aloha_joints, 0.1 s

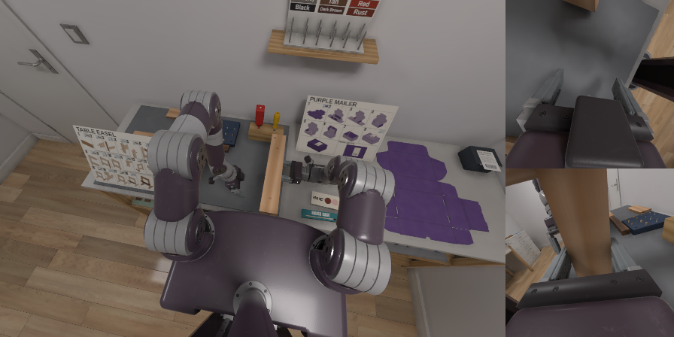R joints 8 80 47 36 -98 -91 -157, 429 -19 139, 0 100 -2, 99 -1 -12, 70. L joints 3 52 38 100 -61 -25 -24, 351 118 79, 7 -37 -93, -99 -16 -1, 94. Torso joints 870. Base. Head 10 62. Camera 7 11 926, 46 8 -88, 17 -99 0
[0.045, 0.901, 0.657, 1.748, -1.068, -0.443, -0.421, 1.00, 0.143, 1.403, 0.827, 0.630, -1.709, -1.591, -2.743, 0.74, 0.870, 0.000, 0.000, 0.000, 0.168, 1.083]

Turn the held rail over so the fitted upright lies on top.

[0.045, 0.902, 0.657, 1.748, -1.068, -0.443, -0.421, 1.00, 0.144, 1.467, 0.804, 0.570, -1.707, -1.598, -2.824, 0.63, 0.870, 0.000, 0.000, 0.000, 0.170, 1.083]
